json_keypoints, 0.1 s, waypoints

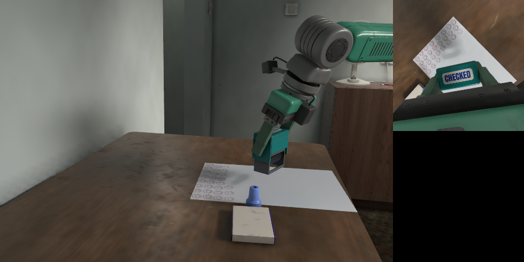R 446 -15 85, 36 -20 -91, -49 -87 0, 73. Camera 459 686 280, 19 -95 -24, -98 -20 1
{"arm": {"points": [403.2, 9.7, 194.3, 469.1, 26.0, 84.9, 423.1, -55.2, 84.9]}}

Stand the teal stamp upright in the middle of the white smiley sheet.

{"arm": {"points": [402.3, 9.0, 181.6, 464.9, 21.8, 71.8, 424.5, -51.2, 71.9]}}
